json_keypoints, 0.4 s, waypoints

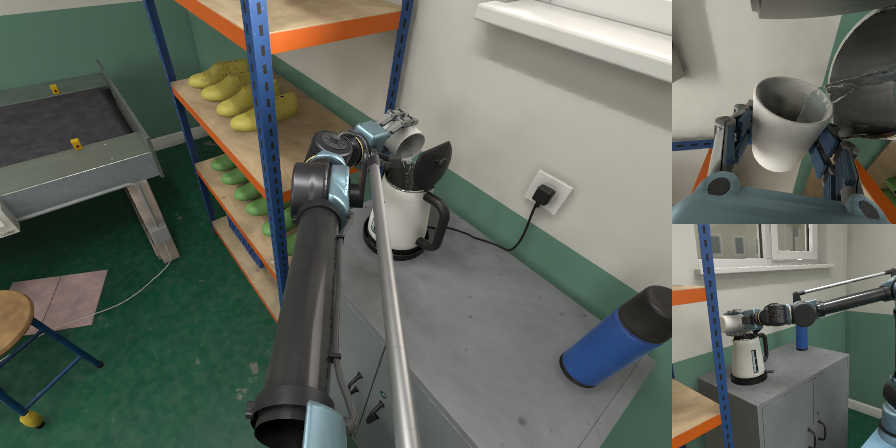R 860 486 284, 96 19 -21, -24 14 -96, 76. Camera 302 12 704, 44 54 -71, 80 -60 5
{"arm": {"points": [745.0, 463.1, 309.1, 871.4, 479.9, 330.2, 848.7, 493.0, 238.1]}}

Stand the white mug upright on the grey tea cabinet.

{"arm": {"points": [742.6, 450.2, 302.5, 867.1, 464.5, 325.0, 849.5, 489.4, 245.6]}}
